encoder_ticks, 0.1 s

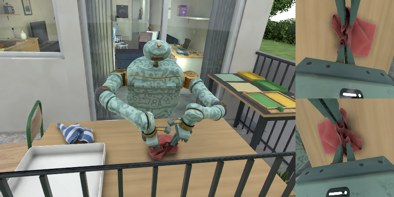R joints 110 13 -98 65 -86 100 -73, 567 -12 859, -34 33 -88, 94 6 -34, 12. L joints 89 24 -61 85 133 -122 11, 560 71 869, -16 -34 -93, -99 1 17, 5. Torso joints 175. Base. Camera 1288 -114 1461, -90 6 -43, 4 100 4
3303,2199,929,2784,1072,3181,1217,12,3064,2322,1354,3017,3556,665,2175,5,175,0,0,2048

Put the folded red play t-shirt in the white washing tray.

3300,2182,922,2741,1075,3200,1186,26,3064,2322,1355,3017,3556,665,2175,0,175,0,0,2048
